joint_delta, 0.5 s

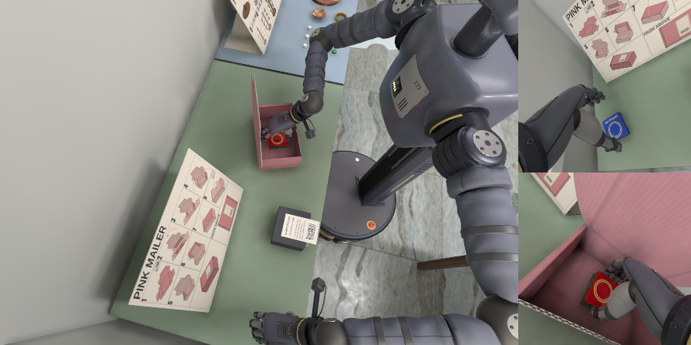R joints 38 31 -74 118 10 -87 74, 440 -58 32, 0 0 -100, 100 4 0, 67, tips 15 6 125, 21 88 125, 4 88 126, -13 87 121, -27 85 109. L joints 96 87 -116 88 97 -34 -9, 500 549 126, 0 0 -100, -100 9 0, 91, tips 15 7 124, 21 -100 125, 4 -100 125, -13 -100 122, -28 -101 104. Torso joints 690. Base. Camera 546 470 973, -3 -38 -92, -100 6 1

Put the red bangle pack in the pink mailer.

R506500507513510484496509t500495500i500505500m500505500r500505500l500503500 L411430459438392632586488t500494501i500504500m500503500r500501500l500502501
